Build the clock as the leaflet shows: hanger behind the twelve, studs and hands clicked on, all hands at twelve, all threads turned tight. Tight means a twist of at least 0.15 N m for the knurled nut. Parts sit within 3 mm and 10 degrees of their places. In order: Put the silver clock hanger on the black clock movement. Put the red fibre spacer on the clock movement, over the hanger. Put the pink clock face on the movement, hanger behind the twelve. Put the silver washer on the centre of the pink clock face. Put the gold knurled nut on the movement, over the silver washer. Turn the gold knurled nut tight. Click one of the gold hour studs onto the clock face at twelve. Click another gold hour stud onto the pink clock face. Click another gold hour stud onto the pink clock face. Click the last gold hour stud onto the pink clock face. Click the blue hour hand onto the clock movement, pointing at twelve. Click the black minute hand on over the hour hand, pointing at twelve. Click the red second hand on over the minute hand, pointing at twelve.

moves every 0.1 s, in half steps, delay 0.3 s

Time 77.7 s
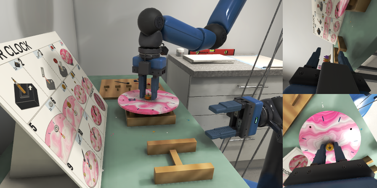C521 R507562399500600500595500469030e569516447 L543559355406500467500600500060e666518364

R500500500500390500500
R500498500500390500500
R500498500500390500500
R500498500500390500500
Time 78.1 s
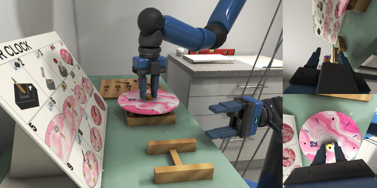C521 R507562399500600500586500551030e569516447 L543559355406500467500600500060e666518364

R500498500500396500470
R500498500500436500500
hold
R500500500500498500500
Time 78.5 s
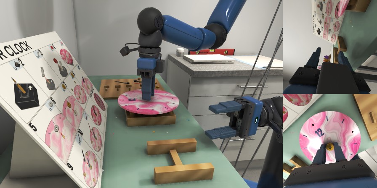C521 R507561399500600500519500598030e569516447 L543559355406500467500600500060e666518364

hold
hold
R502500499500508500500
R500500500500546500500
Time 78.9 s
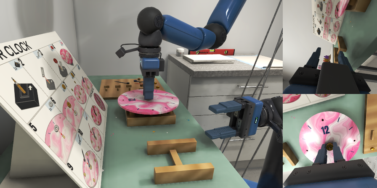C521 R507561399500600500491500600023e569516447 L543559355406500467500600500060e666518364

R500502500500588500500
R500502500500606500500
R502502499500610500500
R502502499500610500500
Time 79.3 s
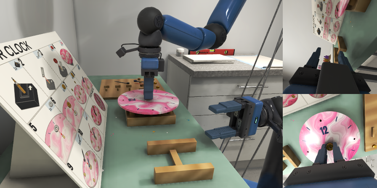C521 R507561399500600500498500600023e569516447 L543559355406500467500600500060e666518364

R502502499500610500500
R502502499500612500500
R502502499500612500500
R502502499500610500500
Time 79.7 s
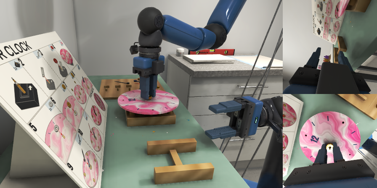C521 R507561399500600500578500563023e569516447 L543559355406500467500600500060e666518364

R500502500500610500500
R500502500500610500500
R500502500500610500500
R500502500500610500500
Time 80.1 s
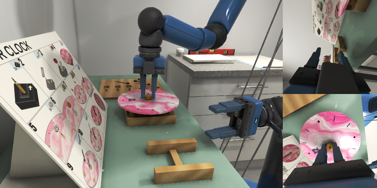C521 R507561399499600500599500483023e569516447 L543559355406500467500600500060e666518364

R500502500500610500500
R500502500500610500500
R500502500500612500500
R500502500500610500500
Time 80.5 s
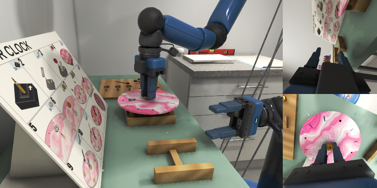C521 R507561399500600500562500421023e569516447 L543559355406500467500600500060e666518364

R500502500500610500500
R500502500500612500500
R500502500498610501500
R500502500498610501500
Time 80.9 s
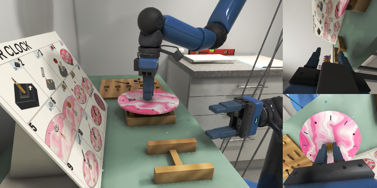C521 R507561399500600500472500404023e569516447 L543559355406500467500600500060e666518364

R500502500500610500500
R500502500500610500500
R500502500500612500500
R500502500500612500500
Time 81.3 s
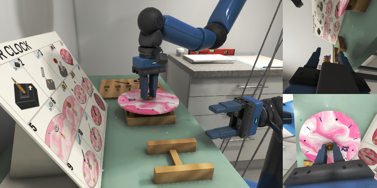C521 R507561399500600500409500457023e569516447 L543559355406500467500600500060e666518364

R500502500501602502500
R500502500501562502500
R500502500500522500500
hold
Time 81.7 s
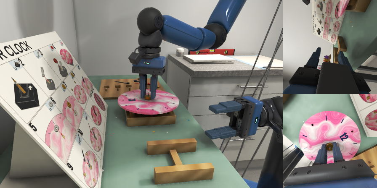C521 R507562399500600500408500540023e569516447 L543559355406500467500600500060e666518364

hold
R500502500501498502510
R500502500501498502507
R500502500500500500500
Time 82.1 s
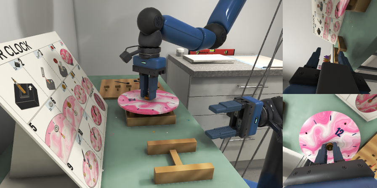C521 R507562399500600500423500564023e569516447 L543559355406500467500600500060e666518364

hold
hold
hold
R500498500500490500500
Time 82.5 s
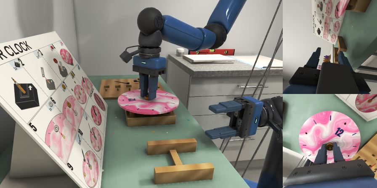C521 R507562399500600500423500564024e569516447 L543559355406500467500600500060e666518364

R500498500500452500500
R500498500500412500500
R500500500500394500500
R500500500500390500500
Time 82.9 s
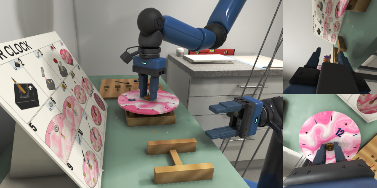C521 R507562399500600500418500558030e569516447 L543559355406500467500600500060e666518364

R500500500500390500500
R500500500500390500500
R501500502500388500500
R501498502500388500500
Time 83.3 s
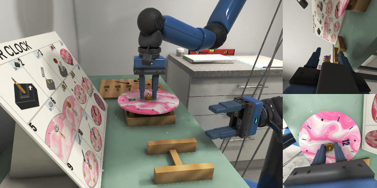C521 R507562399500600500402500482030e569516447 L543559355406500467500600500060e666518364

R500498500500390500500
R500500500500390500500
R500500500500390500500
R500500500502390499500
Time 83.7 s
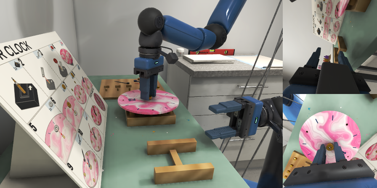C521 R507562399500600500449500414030e569516447 L543559355406500467500600500060e666518364

R500500500502390499500
R500498500500390500500
R500498500500390500500
R500500500500390500500
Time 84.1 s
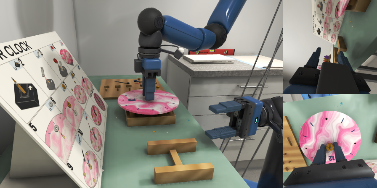C521 R507562399500600500530500405030e569516447 L543559355406500467500600500060e666518364

R502500499500390500500
R500500500500390500500
R500500500500390500500
R500500500500390500500
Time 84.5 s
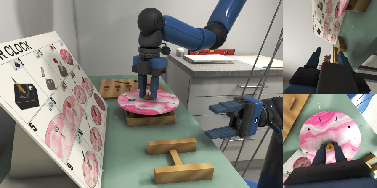C521 R507562399500600500592500460030e569516447 L543559355406500467500600500060e666518364

R500498500500390500500
R500498500500390500500
R500500500500390500500
R501500502500390500500
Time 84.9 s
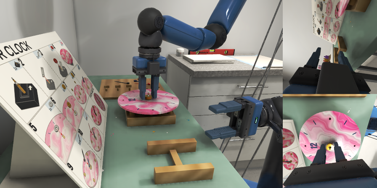C521 R507562399500600500591500541030e569516447 L543559355406500467500600500060e666518364

R500498500500388500500
R500500500500396500471
R500500500500436500500
hold
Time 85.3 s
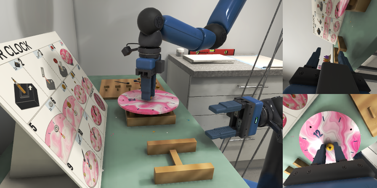C521 R507562399500600500529500596030e569516447 L543559355406500467500600500060e666518364

hold
hold
hold
R502500499500508500500
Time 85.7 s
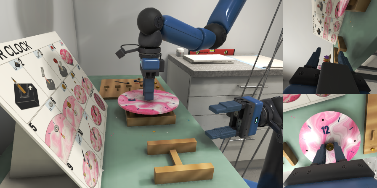C521 R507562399500600500491500600030e569516447 L543559355406500467500600500060e666518364

R502500499501546502500
R500500500500588500500
R500500500500606500500
R500500500500610500500
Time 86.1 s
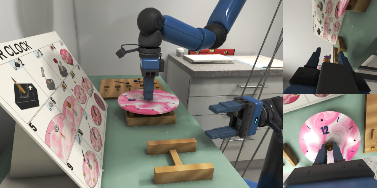C521 R507562399500600500498500600023e569516447 L543559355406500467500600500060e666518364

R502500499500612500500
R502500499500610500500
R502500499500610500500
R502500499500610500500
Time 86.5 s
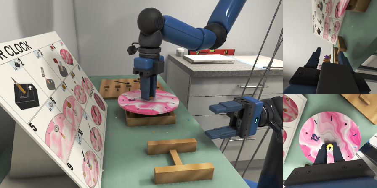C521 R507562399500600500563500578023e569516447 L543559355406500467500600500060e666518364

R500500500500610500500
R499500498500610500500
R499500498500610500500
R500500500500612500500
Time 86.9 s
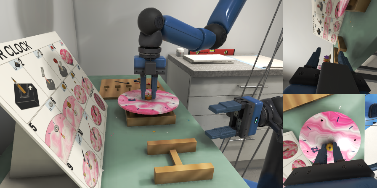C521 R507562399500600500600500494023e569516447 L543559355406500467500600500060e666518364

R500500500500612500500
R500500500500610500500
R500500500500610500500
R500500500500610500500
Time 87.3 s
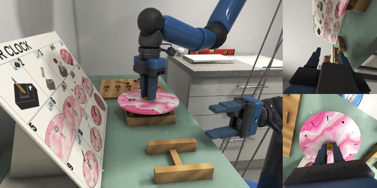C521 R507562399500600500562500421023e569516447 L543559355406500467500600500060e666518364

R500500500500610500500
R500500500500610500500
R500500500500610500500
R500500500501610502500
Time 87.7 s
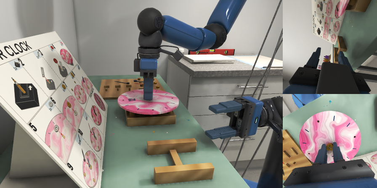C521 R507562399500600500493500400023e569516447 L543559355406500467500600500060e666518364

R500500500501610502500
R500500500500610500500
R500500500500612500500
R500500500500612500500
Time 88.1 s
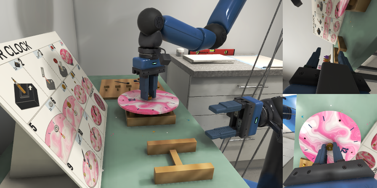C521 R507562399500600500415500448023e569516447 L543559355406500467500600500060e666518364

R500500500500610500500
R500500500500602500500
R500500500500564500500
hold
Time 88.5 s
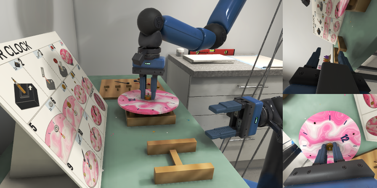C521 R507562399500600500404500530023e569516447 L543559355406500467500600500060e666518364

hold
R500500500500500500500
R500500500500500500510
R500500500500500500507
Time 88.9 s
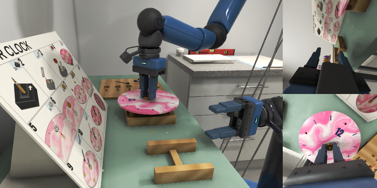C521 R507562399500600500423500563023e569516447 L543559355406500467500600500060e666518364

hold
hold
R500500500500492500500
R502500499500454500500
R502500499500412500500
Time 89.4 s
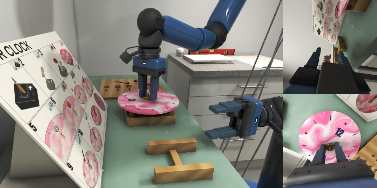C521 R507562399500600500423500563032e569516447 L543559355406500467500600500060e666518364

R500498500500394500500
R500498500500390500500
R500500500500390500500
R501500502500390500500
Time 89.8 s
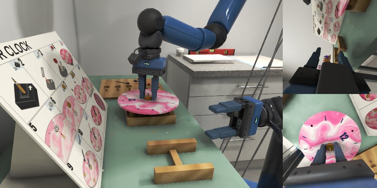C521 R507562399500600500403500523030e569516447 L543559355406500467500600500060e666518364

R501500502500388500500
R500500500500388500500
R500500500500390500500
R500498500500390500500
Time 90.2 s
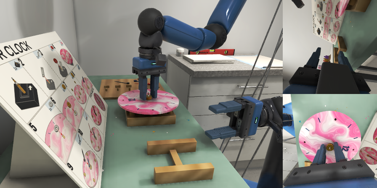C521 R507562399500600500418500442030e569516447 L543559355406500467500600500060e666518364

R500498500500390500500
R500500500502390499500
R500500500502390499500
R500500500500390500500
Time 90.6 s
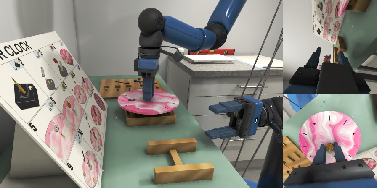C521 R507562399500600500489500401030e570516447 L543559355406500467500600500060e666518364

R500500500500390500500
R500498500500390500500
R500498500500390500500
R500500500500390500500
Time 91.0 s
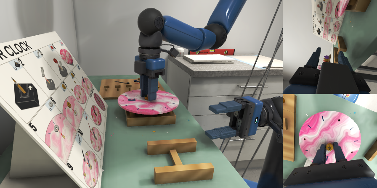C521 R507562399500600500567500426030e569516447 L543559355406500467500600500060e666518364

R501500502500390500500
R501500502500390500500
R500500500502390499500
R500498500500390500500
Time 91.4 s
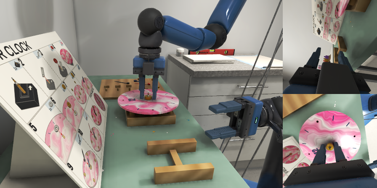C521 R507562399500600500600500501030e569516447 L543559355406500467500600500060e666518364

R500498500500390500500
R500500500500390500500
R500500500500388500500
R500500500500398500471
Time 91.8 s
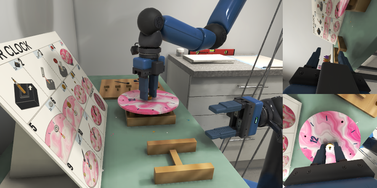C521 R507562399500600500566500575030e569516447 L543559355406500467500600500060e666518364

R500500500500436500500
hold
hold
hold
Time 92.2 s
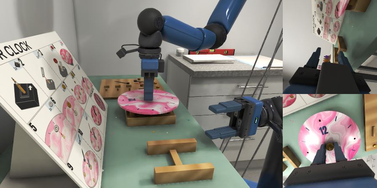C521 R507562399500600500494500600030e569516447 L543559355406500467500600500060e666518364

hold
R500498500500508500500
R500500500500546500500
R500500500500588500500
R500500500500606500500
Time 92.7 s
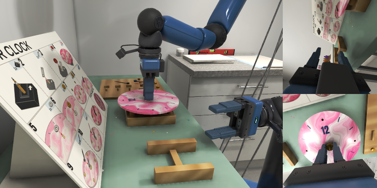C521 R507562399500600500491500600023e569516447 L543559355406500467500600500060e666518364

R500500500500610500500
R500500500500610500500
R500500500500612500500
R500500500500612500500
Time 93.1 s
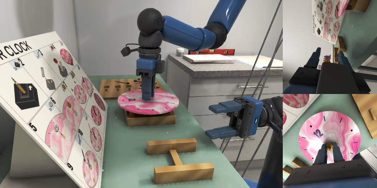C521 R507562399500600500545500589023e569516447 L543559355406500467500600500060e666518364

R500500500500610500500
R500500500500610500500
R500500500500610500500
R500500500500610500500
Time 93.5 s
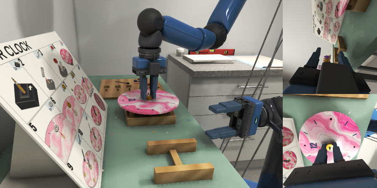C521 R507562399500600500597500525023e569516447 L543559355406500467500600500060e666518364

R500500500500610500500
R500500500500612500500
R500500500500612500500
R500500500500610500500
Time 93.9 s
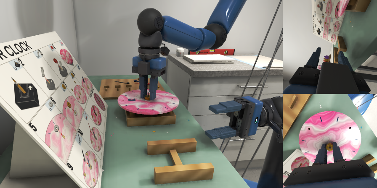C521 R507562399500600499583500445023e569516447 L543559355406500467500600500060e666518364

R500500500500610500500
R500500500500610500500
R500500500500610500500
R500500500500610500500
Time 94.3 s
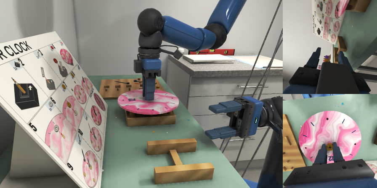C521 R507562399500600500514500401023e569516447 L543559355406500467500600500060e666518364

R500500500500612500500
R500500500500612500500
R500500500500610500500
R500500500500610500500
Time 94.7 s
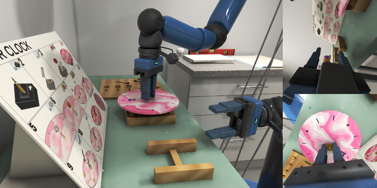C521 R507562399500600500435500424023e569516447 L543559355406500467500600500060e666518364

R500500500500610500500
R500500500500610500500
R500500500500602500500
R500500500500564500500
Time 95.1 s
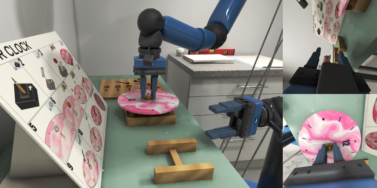C521 R507562399500600500400500499023e569516447 L543559355406500467500600500060e666518364

R500500500500522500500
R500500500500504500500
hold
R500500500500500500510
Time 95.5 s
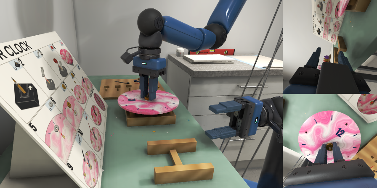C521 R507562399500600500422500563023e569516447 L543559355406500467500600500060e666518364

R500500500500500500507
hold
hold
hold
hold
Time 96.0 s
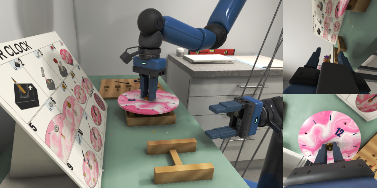C521 R507562399500600500423500564023e569516447 L543559355406500467500600500060e666518364

R502500499500492500500
R502500499500452500500
R500498500500412500500
R500498500500394500500
